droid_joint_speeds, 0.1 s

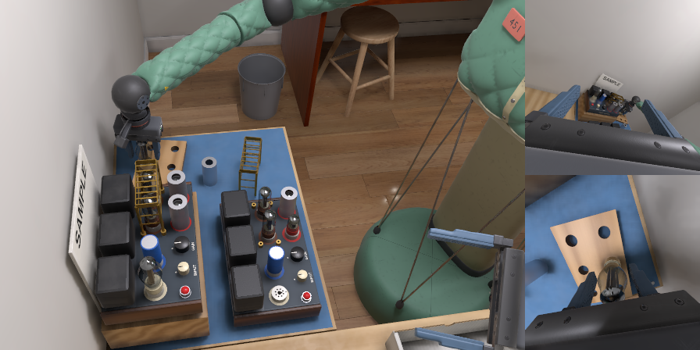R joints 55 38 -56 71 -119 90 143, 923 -374 69, 0 0 -100, 88 -48 0, 58. L joints -32 99 29 123 6 5 -68, 736 369 518, 74 -66 -12, -58 -71 40, 110. Torso joints 782. Base. Camera 1064 509 1061, -31 -54 -78, -89 45 4

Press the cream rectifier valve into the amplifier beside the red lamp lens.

[0.00, 0.00, 0.00, 0.00, 0.00, 0.00, 0.00, 0.71, 0.00, 0.00, 0.00, 0.00, 0.00, 0.00, 0.00, 0.00, 0.000, 0.000, 0.000, 0.00]
